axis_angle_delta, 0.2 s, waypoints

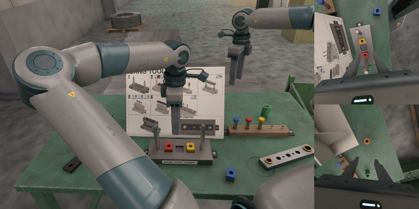R 695 -202 1034, -1 -1 -100, 57 -82 0, 61. L 487 156 1018, 0 0 -100, -93 38 0, 52. Base. Camera -66 335 1485, 82 -18 -54, -25 -97 -7

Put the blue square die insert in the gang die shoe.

right position: 4.7 4.0 -5.2; rotation: 0.00 -0.02 -1.00 21.0
left position: -7.6 -7.2 3.0; rotation: -0.01 0.01 -1.00 4.5; gripper: 5.7
base: 0.1 0.0 0.0
